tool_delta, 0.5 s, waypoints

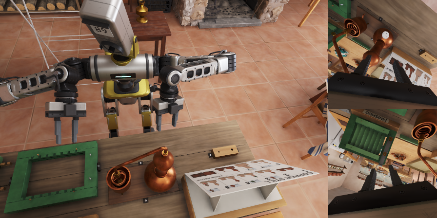R -270 578 269, 5 57 -82, 76 51 40, 36. L 64 652 380, 2 90 -44, 87 20 44, 62. Base. Camera 988, 7 81 58, 100 -8 0

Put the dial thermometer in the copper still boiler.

R500500500 L474501436501504515500 B500500500
